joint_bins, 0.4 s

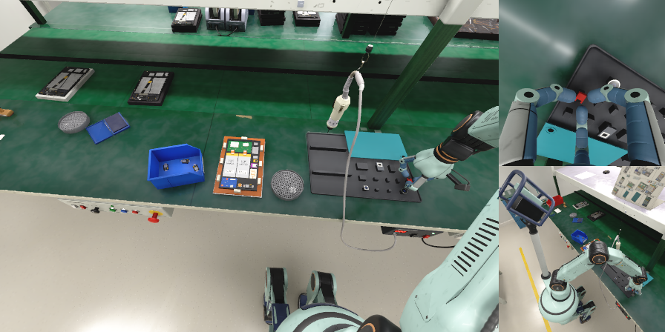R joints 34 33 94 9 44 -130, 423 -297 19, 1 0 -100, 1 100 0, 21, tips 0 -18 132, 15 9 132, -16 9 132. Torso joints 160. Base. Head 5 58. Camera 50 216 636, 53 5 -85, 9 -100 0

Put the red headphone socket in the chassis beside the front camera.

128 129 128 128 127 128 39 128 127 129 130 130 129 126 129 130 128 128 128 128 128 128
